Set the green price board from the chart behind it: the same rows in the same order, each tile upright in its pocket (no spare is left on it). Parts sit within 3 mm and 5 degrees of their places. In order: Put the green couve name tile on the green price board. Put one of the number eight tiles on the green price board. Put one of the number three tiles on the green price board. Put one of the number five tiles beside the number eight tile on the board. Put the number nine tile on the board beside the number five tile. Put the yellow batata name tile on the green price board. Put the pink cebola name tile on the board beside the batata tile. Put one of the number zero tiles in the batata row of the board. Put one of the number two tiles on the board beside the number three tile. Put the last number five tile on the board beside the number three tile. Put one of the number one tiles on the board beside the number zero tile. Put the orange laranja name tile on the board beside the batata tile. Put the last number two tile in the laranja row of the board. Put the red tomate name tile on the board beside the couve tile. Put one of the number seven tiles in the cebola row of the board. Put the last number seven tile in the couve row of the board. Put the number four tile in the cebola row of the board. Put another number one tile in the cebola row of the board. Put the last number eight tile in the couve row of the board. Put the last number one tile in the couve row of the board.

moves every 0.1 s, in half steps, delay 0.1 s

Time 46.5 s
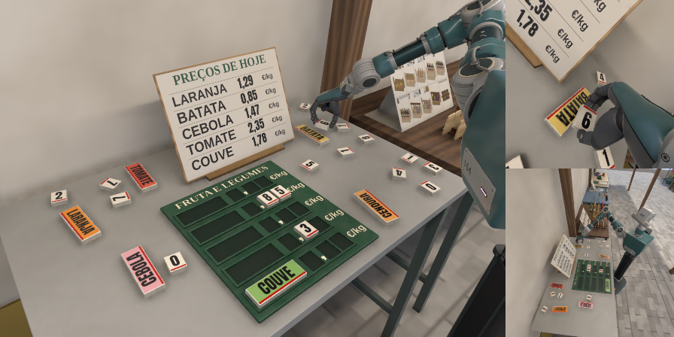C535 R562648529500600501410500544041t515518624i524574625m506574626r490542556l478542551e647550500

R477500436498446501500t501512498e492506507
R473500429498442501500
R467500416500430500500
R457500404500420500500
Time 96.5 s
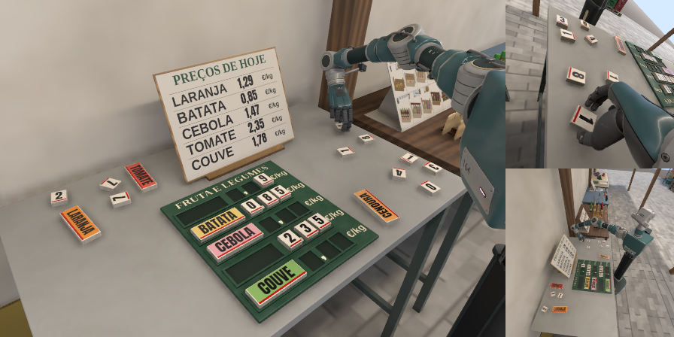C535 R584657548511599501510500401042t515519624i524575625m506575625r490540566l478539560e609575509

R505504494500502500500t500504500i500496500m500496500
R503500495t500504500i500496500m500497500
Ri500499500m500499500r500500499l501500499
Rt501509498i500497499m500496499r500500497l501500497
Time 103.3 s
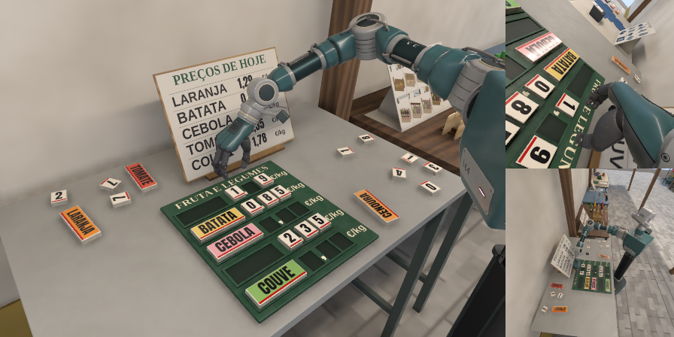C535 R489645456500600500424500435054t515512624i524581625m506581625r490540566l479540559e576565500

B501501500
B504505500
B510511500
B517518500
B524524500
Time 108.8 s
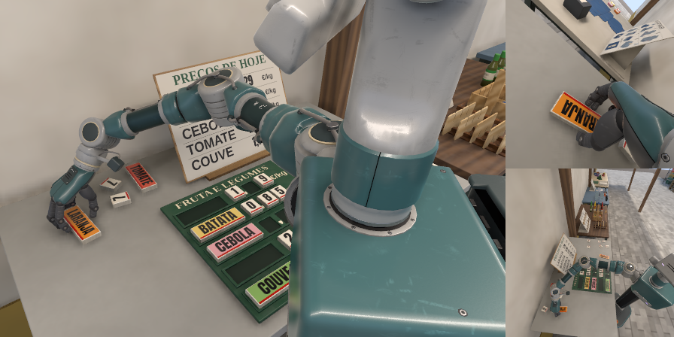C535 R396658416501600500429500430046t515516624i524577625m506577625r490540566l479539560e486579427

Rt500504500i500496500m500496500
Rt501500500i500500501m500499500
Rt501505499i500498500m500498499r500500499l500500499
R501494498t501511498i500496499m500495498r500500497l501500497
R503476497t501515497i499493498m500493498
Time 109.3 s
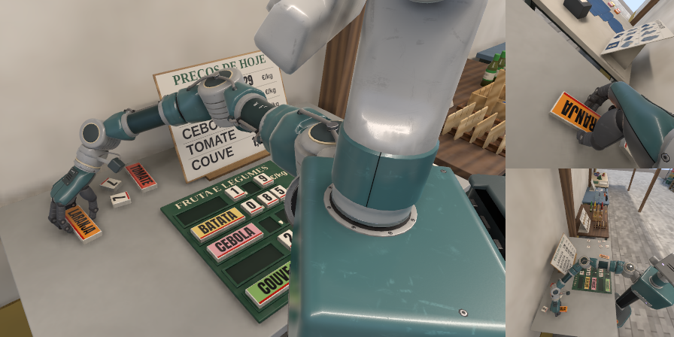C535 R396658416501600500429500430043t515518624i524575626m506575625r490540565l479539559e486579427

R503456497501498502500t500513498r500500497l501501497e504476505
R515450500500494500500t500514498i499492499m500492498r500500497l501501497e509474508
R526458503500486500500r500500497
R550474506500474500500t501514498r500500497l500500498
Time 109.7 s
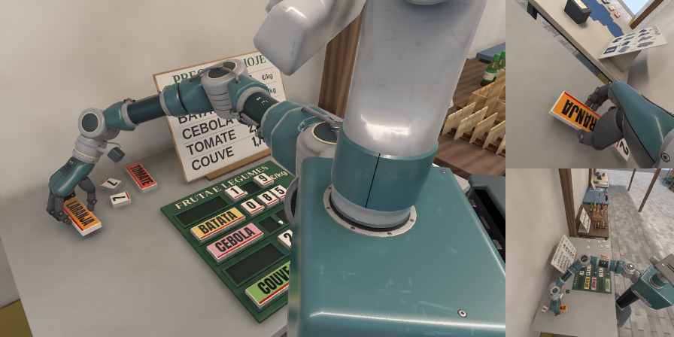C535 R398650417500600500432500427041t515518624i523574625m506575625r490540561l479540555e489574429

R571484508500460500500i500493499r500500497l500500498
R598492513500446500500
R615496516500434500500r500501498l500501498
R627498519499428498500e549496517
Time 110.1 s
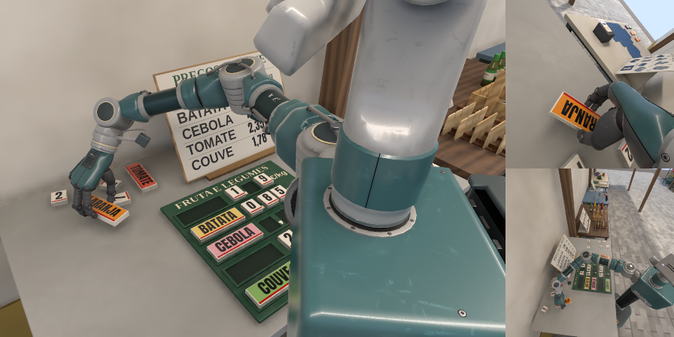C535 R416648420499600500462500408041t515518624i524574625m507575625r490540558l479540553e499574433

R631500519501424498500e550494514
R631500519501424498500r499501499l500501499e548494513
R633500519499424498500
R631500519499426498500
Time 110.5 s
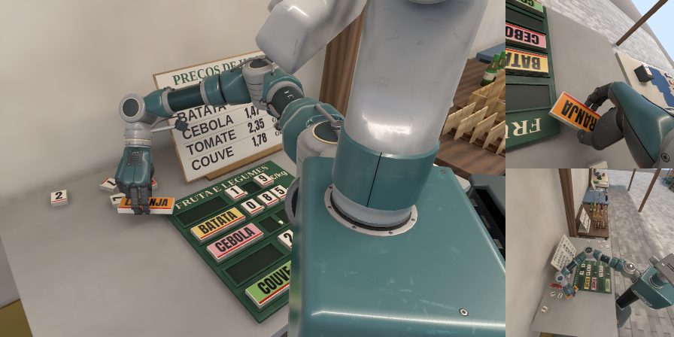C535 R443648424499600500514500401041t515518624i524574625m507575625r490541557l478541551e511573436

R627504519501428498500r500501499
R609506516501438498500
R587506512499450498500
R561510507499464498500
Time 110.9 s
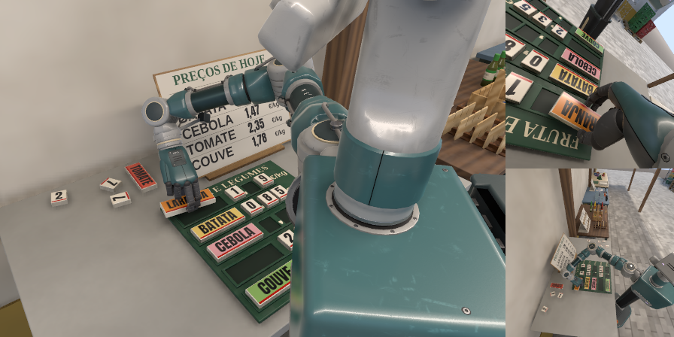C535 R465649427499600500555500417041t515518624i524574625m507575625r490542556l478541551e523572438

R538512503501478498500r500501499
R519508501501490498500
hold
hold
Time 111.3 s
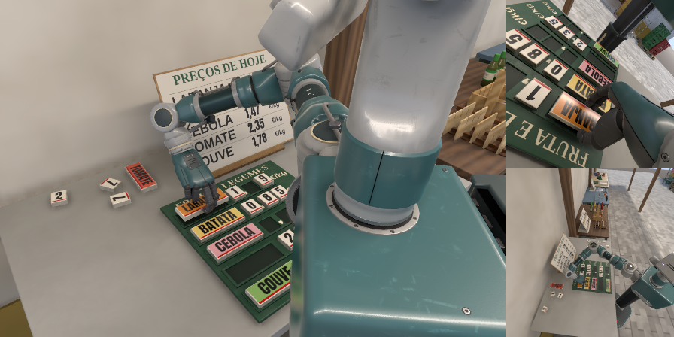C535 R470650428500600500563500423041t515518624i524574625m507575625r490543556l478541551e525572438

hold
R501504498
R501510498500502500500
R501514498
R501516498t501511498i499495499m500495499
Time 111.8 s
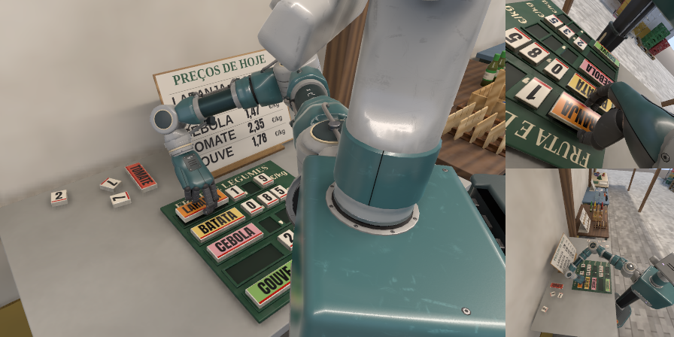C535 R470652428500600500563500422041t515518624i524574625m507575625r490543556l478541551e524572438

R501514498t500504500i500498500m500498500
R501510498t500499500i500501500m500501500
Rt500499500i500501500
Rt500499500i500502500m500502500
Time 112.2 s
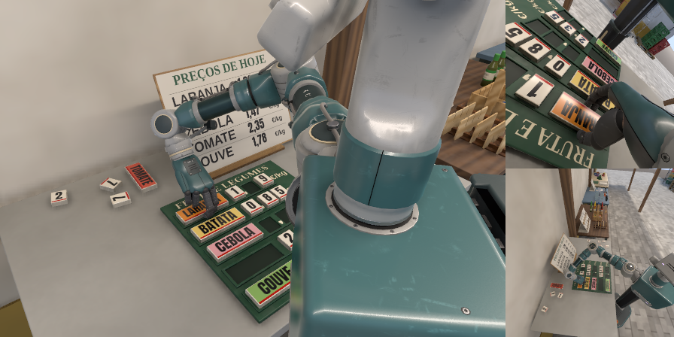C535 R470655428500600500563499422045t515516624i524576625m507576625r490543556l478541551e523573438

Rt500498500i500503500m500503500
Rt500496500i500505500m500505500r500499501l500499501
Rr500497503l501498503
Rt500498500r500498506l500498505
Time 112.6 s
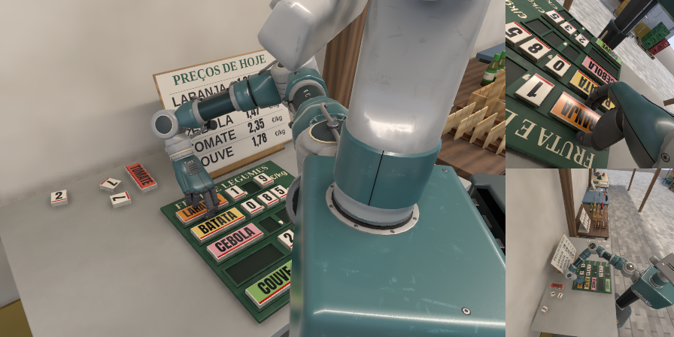C535 R470655428500600500563500422052t515513624i524580625m507580625r490541557l478540552e523573438

R501496498l500499503
R501484498r500500503l500500502
R501470498500502500500r500500502l501500502
R495468497500508500500r500500502
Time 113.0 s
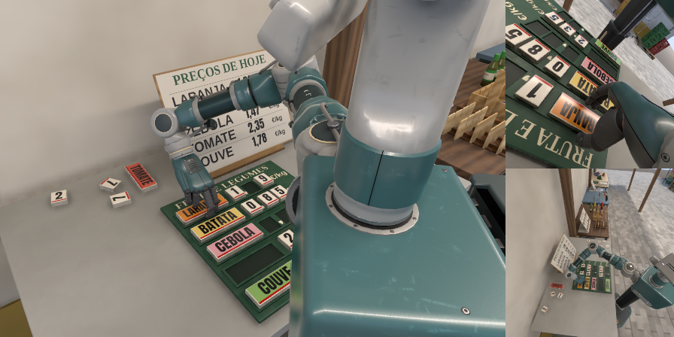C535 R470652428500600500562500422054t515512624i524581625m507581625r490540562l478539556e524572438

R489474497500516500500r500500502
R472482498500532500500r500500502l500500502
R458488498500548500500r500500502
R443494498500566500500r500500502l500500502
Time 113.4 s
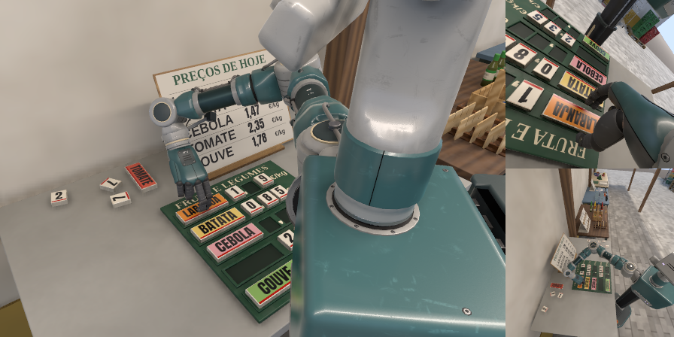C535 R464648428501600500544499410054t515512624i524581625m507581625r490540565l479539558e524572438

R431498500501578502500
R423498500501586502500
R419498501501588502500
R418498504501590502500
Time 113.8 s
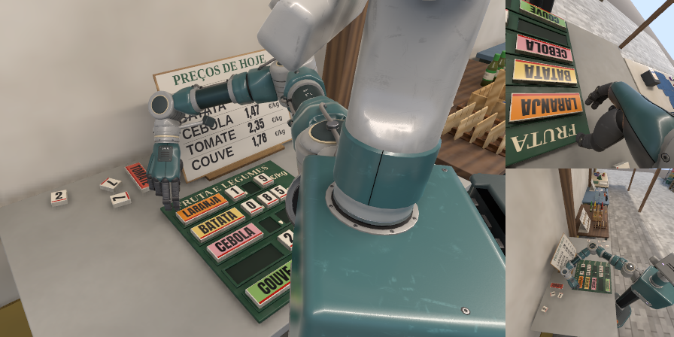C535 R449648429501600500487500401054t515512624i524581625m507581625r490540566l479539559e522573438

R418498504501590502500
R416496504499590502500e492496502
R414496505501590502500e490496501
R414496505501590502500e484496501
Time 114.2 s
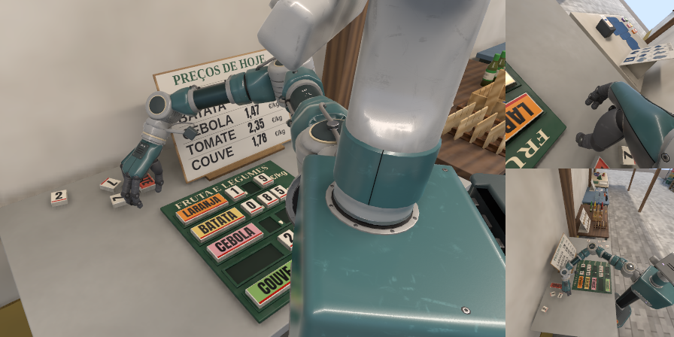C535 R431648431501600500430501428054t515512624i524581625m507581625r490540566l479539559e520572437

R418498506501586502500e477496499
R425496506501580504500e468492499
R431498506502572501500
R433496505502568501500
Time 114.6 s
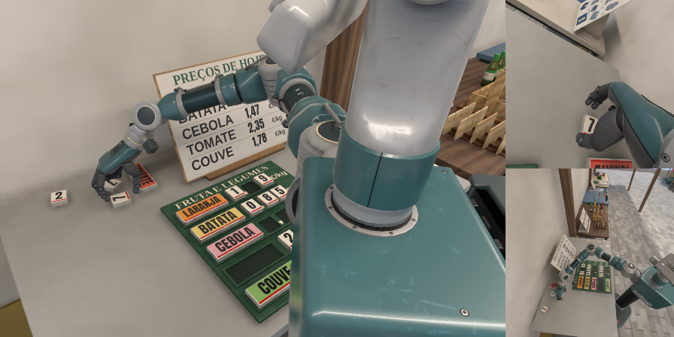C535 R415648432502600499403501478054t515512624i524581625m507581625r490540566l479539559e514571437

R433496505502566501500
R433496505501566504500
R427498507501570502500
R420498511502578501500
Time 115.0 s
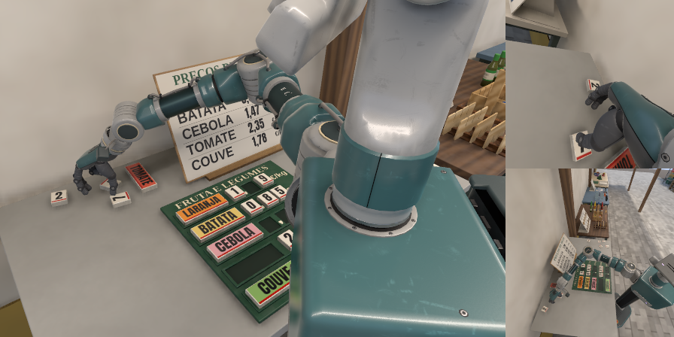C535 R401648435501600498403501525054t515512624i524581625m507581625r490540566l479539559e501569434

R412500512502584499500
R410500512502586501500
R416504512502580501500
R429508513504570499500
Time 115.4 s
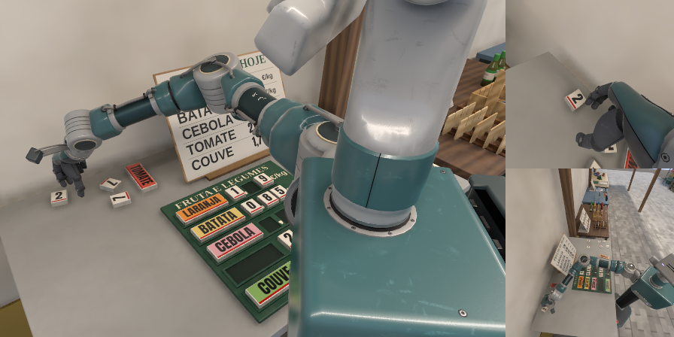C535 R382649438500600498433501575054t515512624i524581625m507581625r490540566l479539559e478572423

R448514509504554499500
R468518503502536499500
R486518502502520501500
hold
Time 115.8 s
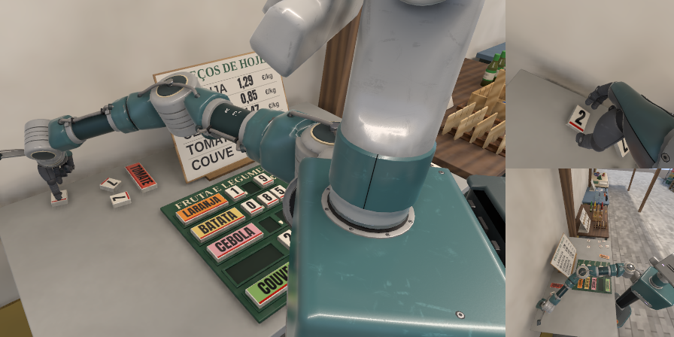C535 R374653439500600499457501590054t515512624i524581625m507581625r490540566l479539559e465577410

R502500499
hold
hold
R501506496500502500500
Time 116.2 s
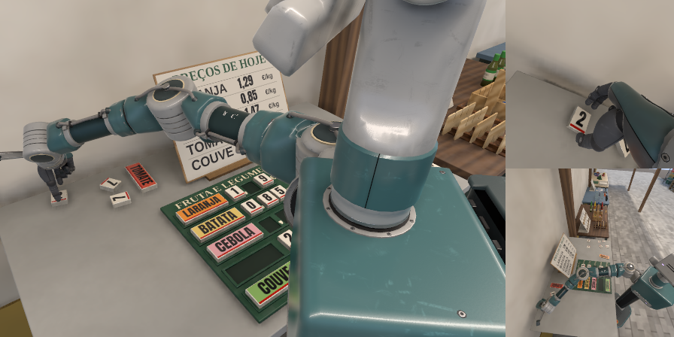C535 R374653440500600500458500591054t515512624i524581625m507581625r490540566l479539559e464578410

R499512498
R499520498500502500500
R501522498t500503500i500497500m500497500
R503520495t500505500i500495500m500495500
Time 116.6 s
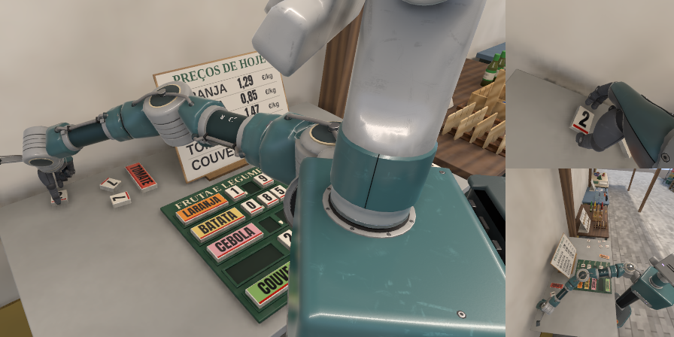C535 R373657440500600500459500591053t515513624i524580625m507581625r490540566l479539559e463580408

R503512497t500505500
Rt500505500i500495500m500495500
Rt500504500m500496500
Rt500502500i499499500m500499500
Rt501508499i499497499m500497499r500500498l500500499
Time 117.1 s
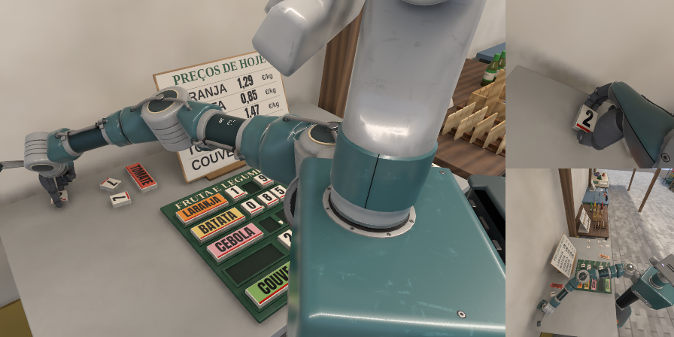C535 R373659440500600500459500591044t515517625i524575626m507575625r490540566l479539559e462582407

Rt501514498i499494499m499495499r500500497l501500497
Rt501514497m499494498
Rt501515497i500492499m500493498r500500497
R506498498m500492498r500500497l501500498
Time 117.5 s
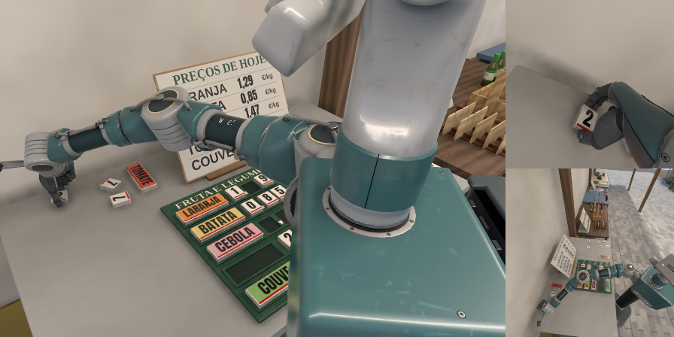C535 R373659440500600500459500591042t515519624i523575625m506575625r490540563l479539557e462582407

Rl500500498
Rr500500497l500500498
Ri499492499l500500498
Rr500501497l500501498
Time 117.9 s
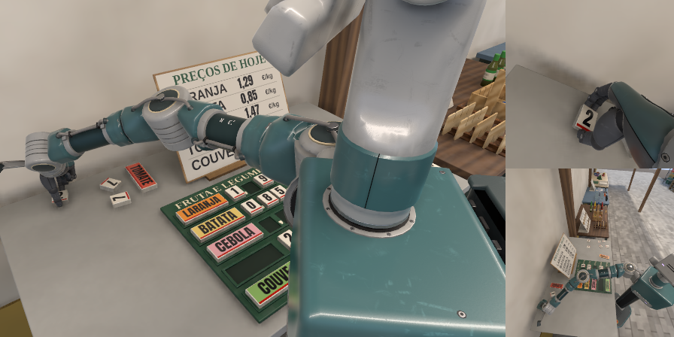C535 R373659440500600500459500591041t515518624i524575625m506575625r490540560l479539554e463581407

R503484497
R503464497
R509450495t500514498r499501498l500501498
R519454492
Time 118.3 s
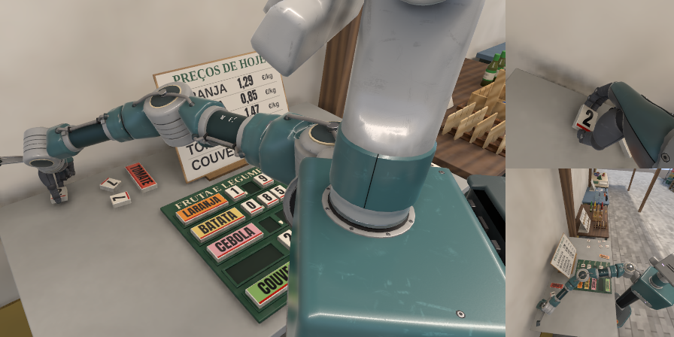C535 R374654440500600500459500591041t515518624i524575625m506575625r490541557l479540552e464578410

R539466491
R561478486499498498500r500502499l500501499e548470548
R586486481500496500500
R610494476500494500500
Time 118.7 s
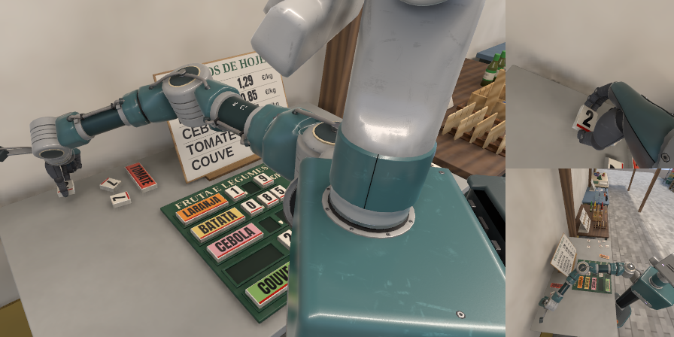C535 R385648437500600500458500591041t514518624i524574625m506574625r490543556l478542551e475572420

R627498477500494500500
R635500478499494498500t501513498i499494499m500494499e609490559
R636500480499494498500e613494550
R635502485498492499500e619500542
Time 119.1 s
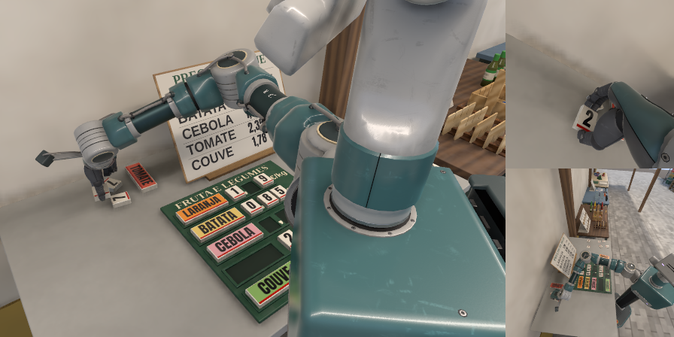C535 R411648433500600501454499589042t514518624i524574625m507575625r490543556l478542551e498569433

R637502491498492499500e627506533
R638500494499492498500
R637500499499492498500
R637500505499492498500
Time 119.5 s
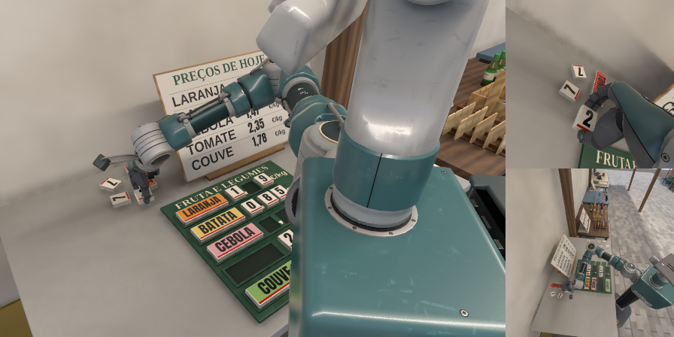C535 R439648432500600500449500586042t514518624i524574625m507574625r490543556l478542551e526571438

R636502514499492498500
R635500518500492500500e661510467
R633500527500492500500e660508450
R631500534500492500500e652498436
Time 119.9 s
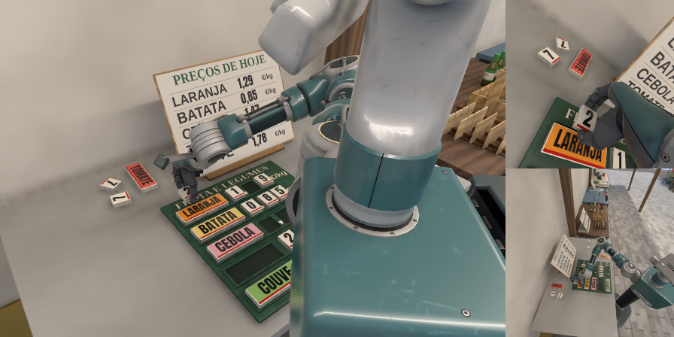C535 R467648436500600500444500583042t514518624i524574625m507574625r490543556l478542551e558573432

R626502544499492498500e637486428
R619502550499492498500t502512498
R603502553500492500500
R586504550500494500500
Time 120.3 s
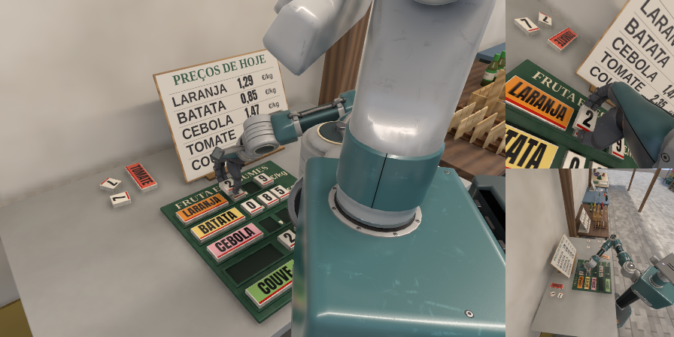C535 R491648446500600500439500580042t515518624i523574625m507574625r490543556l478542551e583568417

R560508541500496500500t501513498i500494499
R538512528500496500500
R519512515
hold
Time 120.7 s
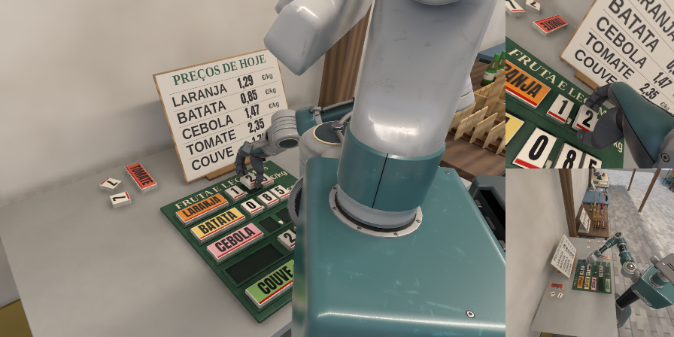C535 R501650453500600500437500578042t515518624i524574625m507574625r490543556l478542551e587564413

hold
hold
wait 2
R495500497
R493500498
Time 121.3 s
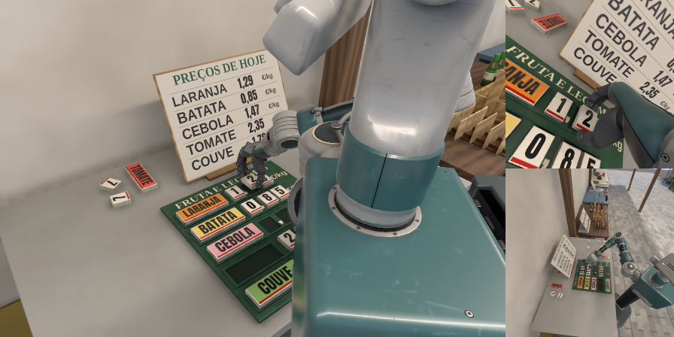C535 R501650453500600500437500578042t515518624i524574625m507574625r490543556l478542551e587564413

hold
Rt500512498
R497500497
hold
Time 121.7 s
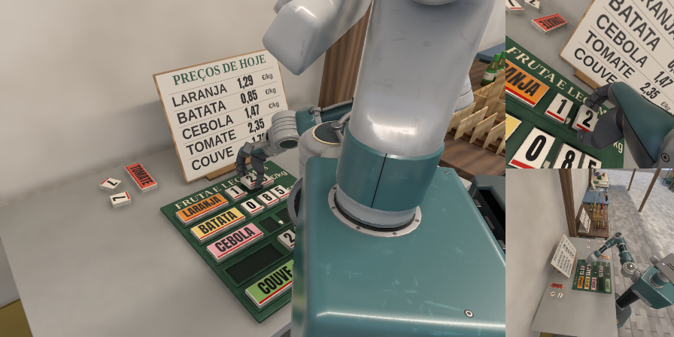C535 R500651453500600500437500578042t515518624i524574625m507574625r490543556l478542551e587564413

R498502499
R500506500
R500510500
R499514498
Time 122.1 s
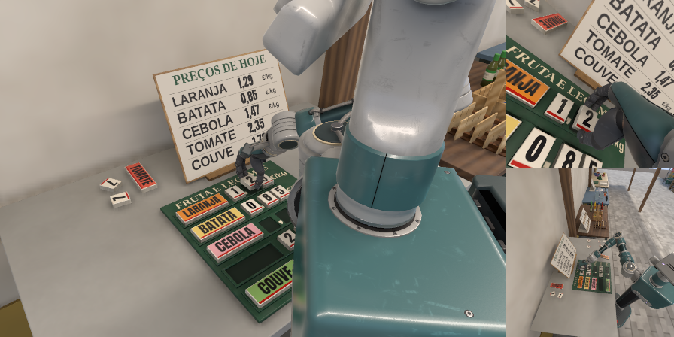C535 R500652453500600500437500578042t515518624i524574625m507574625r490543556l478542551e586565413

R498516499t500507499i500497499m500497499
R498512499t500501500i500499500m500499500
R499508498t500499500i500501500m500501500
Rt500499500i500502500m500502500
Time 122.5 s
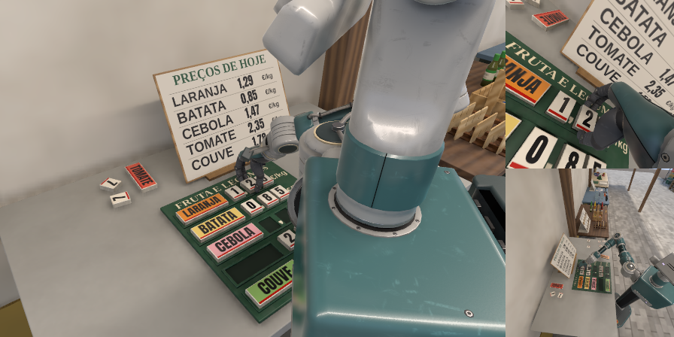C535 R500654453500600500437500578044t514516624i524575625m507575625r490543556l478542551e586566414

Rt500499500i500503500m500503500
R498500499500502500500t500498500i500503500m500503500
Rt500496500i500505500m500505500r500499502l500499501
Rr500498506l501498505
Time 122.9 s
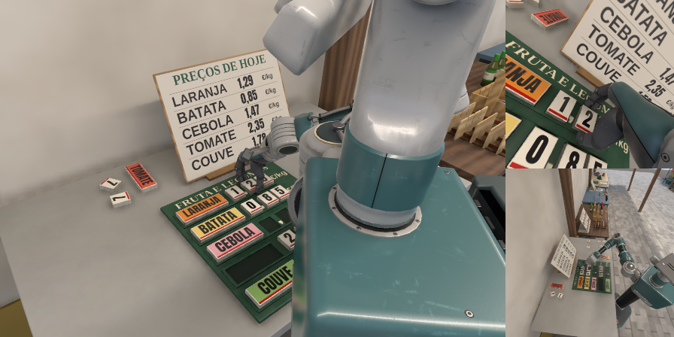C535 R500655453500600500438500578050t514514624i524578625m507579625r490543556l478542551e586567414

Rt500498500m500502500r500499504l500498504
R499492498r500497505l501498506
R499478498r500498504e501490498
R498470494500502500500t501501500l501500504e503492495
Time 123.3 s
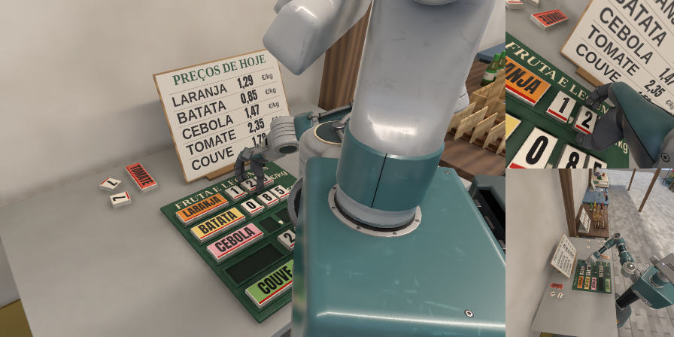C535 R500653454500600500438500578054t514512624i524581625m507581625r490540562l479539557e586566414

R494470487500510500500r500500502l500500502
R480478475500522500500t501500500r500500502
R459486460499538498500l500500501
R430494448499552498500r500501501
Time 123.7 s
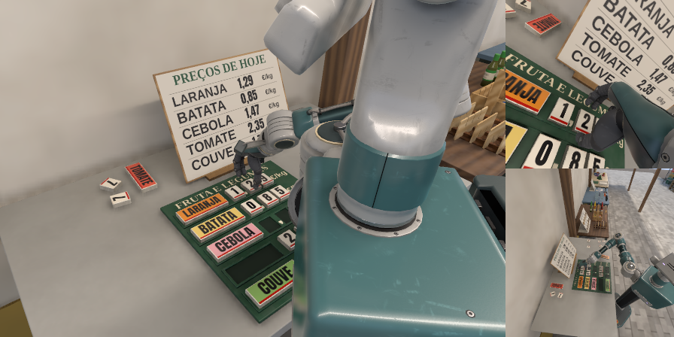C535 R497648449500600499450501587054t515513624i524581625m507581625r490539565l478539559e585569415

R398498438500564500500r500501501
R375498439500568500500
R368498448499566498500
R365498461501564498500
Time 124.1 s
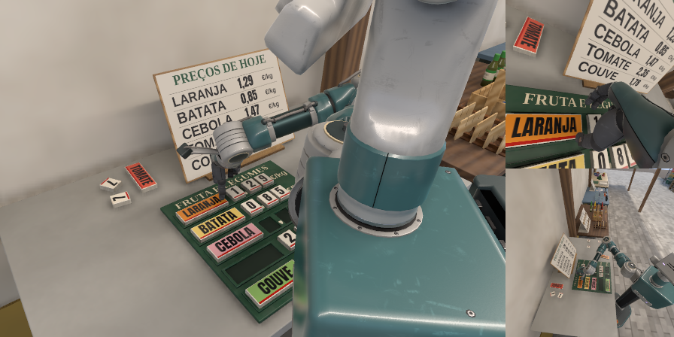C535 R474648438499600499494501600054t515512624i524581625m507581625r490540566l478539560e552575434

R359498475501564498500
R353496491499566498500
R358496515500566500500e308472474
R372496538500564500500e337480459
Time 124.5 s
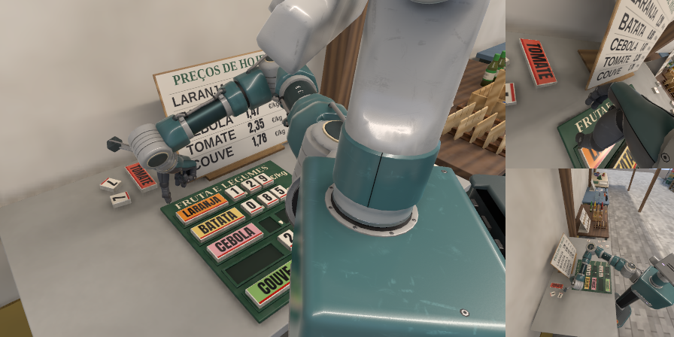C535 R444648437501600500540500592054t515512624i524581625m507581625r490540566l478539560e507568435

R399496559501556502500
R424500573501550502500
R445504581501544502500
R460508583501538502500
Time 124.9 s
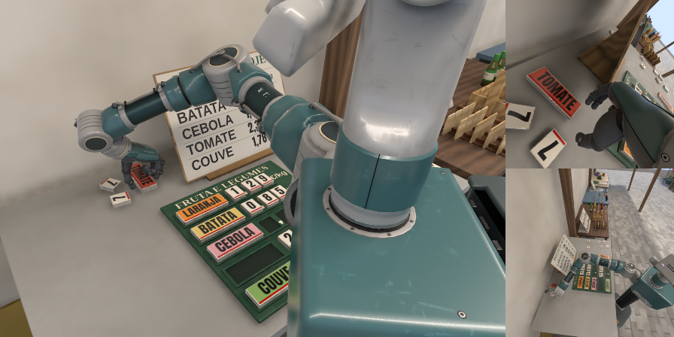C535 R426649451501600499571500571054t515512624i524581625m507581625r490540566l478539560e485569427

R474514573501530502500
R489520553502518499500
R499520532502510499500
R504510513
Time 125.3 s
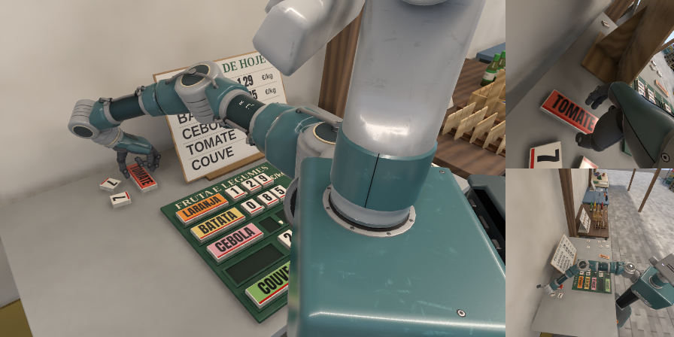C535 R422653462501600499581500559054t515512624i524581625m507581625r490540566l478539560e475575420

hold
hold
hold
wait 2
R506498498
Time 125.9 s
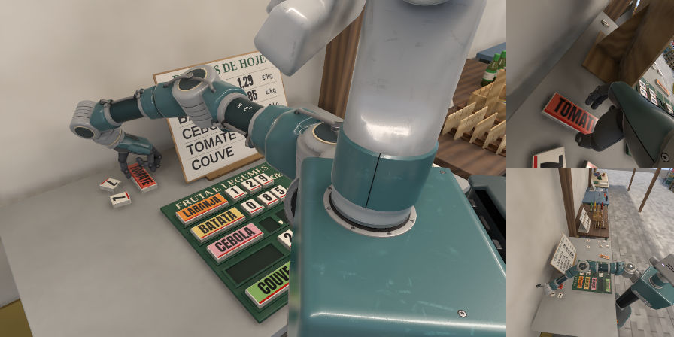C535 R422653463500600500581500558054t515512624i524581625m507581625r490540566l478539560e475576420

R508496498
hold
hold
hold
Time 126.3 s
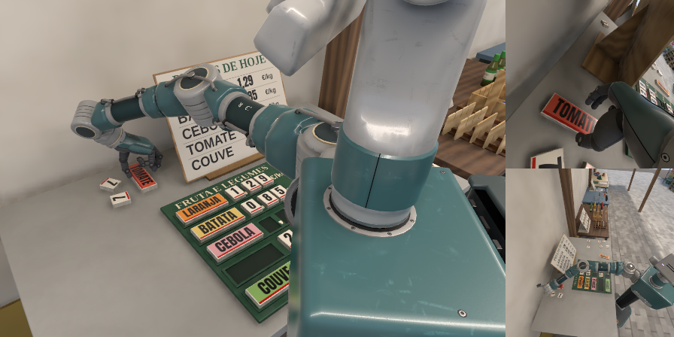C535 R423653463500600500581500558054t515512624i524581625m507581625r490540566l478539560e476575420

R501506496
R498514494500498500500
R498520494
R501522496t500503500i499497500m499497500
R503520497t500505500i499495500m499495500
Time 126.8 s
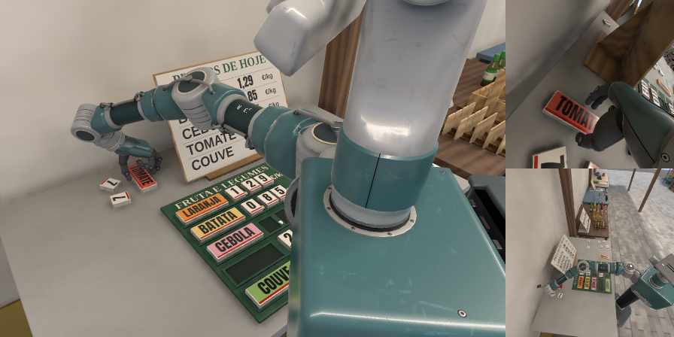C535 R422656463501600500581500559054t515512624i524581625m507581625r490540566l478539560e474578419

R503512497m500495500
R503504497t500505500i500495500m500495500
Rt500504500i500496500m500496500
Rt499500500i501500500m500499500
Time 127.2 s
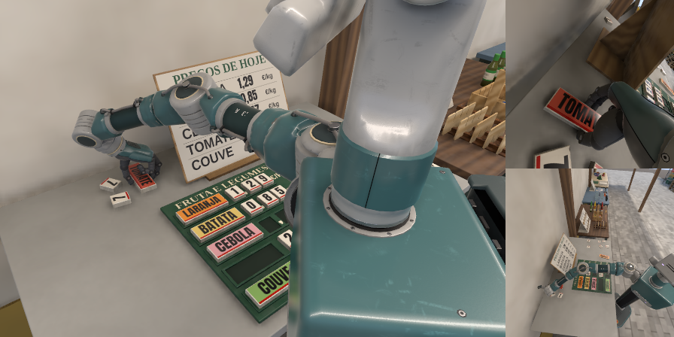C535 R422659463501600500581500559044t516517625i523576625m506575626r490540566l478539560e474579419

Rt500506499i500498500m500497499r500500499l500500499
R503494497t500512498i500496499m500495498r500500497l501500497
R503468497t501515497i499494499m500493498
R503442495i499494499r500500497e511466509
R502436485501496502500t501515498i499492499m500492498r500500497l501500497e515458514
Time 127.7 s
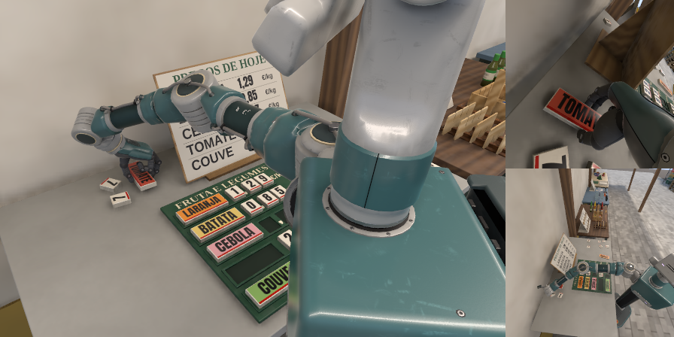C535 R422654463500600500581500559042t515519624i524575625m506575625r490540563l479539557e475575420

R504446472500492500500t501514498
R501464448500484500500r500500497
R500478423500476500500r500500497l500500498
R498490394500468500500
